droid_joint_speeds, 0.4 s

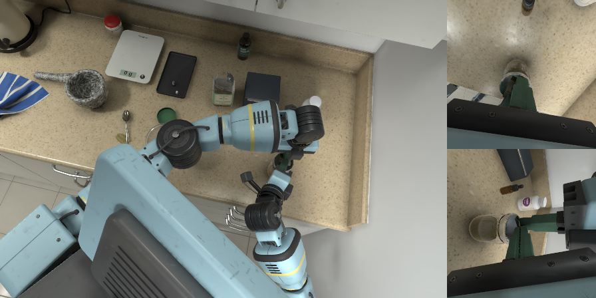R joints 70 12 -56 109 2 -79 139, 587 10 128, 87 24 -42, 41 11 91, 0. L joints 113 -1 -83 43 87 -95 -95, 620 22 120, 0 -2 -100, 65 -76 2, 0. Torso joints 455. Base. Camera 228 -15 962, 30 21 -93, 68 -73 5

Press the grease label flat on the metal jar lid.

[0.00, 0.00, 0.00, 0.00, 0.00, 0.00, 0.00, 0.89, 0.00, 0.00, 0.00, 0.00, 0.00, 0.00, 0.00, 1.00, 0.000, 0.000, 0.000, 0.000]
